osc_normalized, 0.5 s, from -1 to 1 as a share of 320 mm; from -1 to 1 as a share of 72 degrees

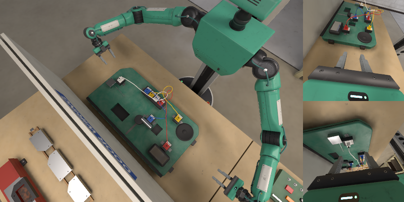R 555 -551 235, -3 57 -82, -100 -2 2, 70. L 610 479 210, 1 -82 -57, -100 -2 1, 42. Base. Camera 791 126 1145, -23 -24 -94, -71 71 0

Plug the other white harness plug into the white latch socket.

done
